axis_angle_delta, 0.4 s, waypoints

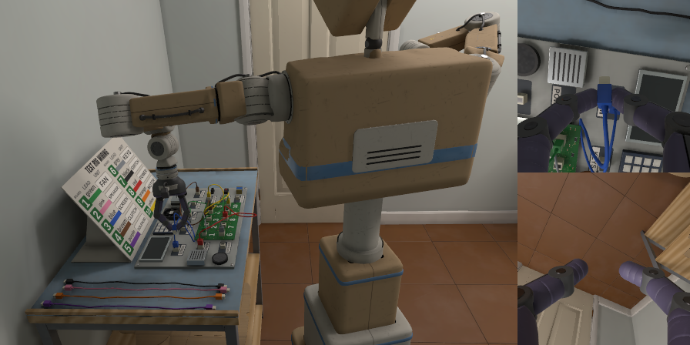R 322 -253 231, 17 4 -98, -26 97 0, 26, tips 0 -21 146, 0 21 147. L 161 505 128, -20 1 -98, 7 100 -1, 6, tips 0 12 145, 0 -10 146. Base. Camera -842 430 772, 88 -16 -45, -20 -98 -5

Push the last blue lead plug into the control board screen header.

right position: 0.0 0.0 0.0; gripper: 2.6; thumb: 0.0 -0.1 0.0; index: 0.0 0.1 0.0
left position: 4.4 3.4 0.0; rotation: -0.12 -0.44 -0.89 28.1; gripper: 0.0; thumb: 0.0 -2.4 -1.3; index: 0.0 3.5 -2.3
base: 0.0 0.0 0.0
